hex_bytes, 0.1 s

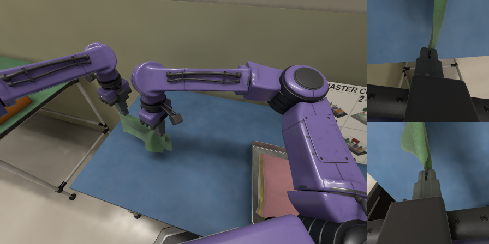R -81 418 311, 0 100 0, 54 0 84, 2. L -232 418 408, 0 100 0, -54 0 -84, 2. Base. Head -12 50. Camera 605, 0 76 65, 100 0 0

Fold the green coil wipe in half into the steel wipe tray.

800800800800800800FFF800800800800800800FE67E0800800800800
